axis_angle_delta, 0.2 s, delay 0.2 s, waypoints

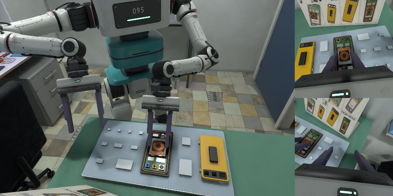R 454 -302 135, 56 -11 -82, -18 -98 0, 90. L 544 -84 47, 53 -31 -79, -50 -86 0, 50. Base. Camera 931 -235 585, -74 24 -62, 34 94 -6

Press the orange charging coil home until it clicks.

right position: 0.0 0.0 0.0
left position: -0.1 0.1 0.0; rotation: 0.18 -0.58 -0.79 0.6; gripper: 0.0
base: 0.0 0.0 0.0
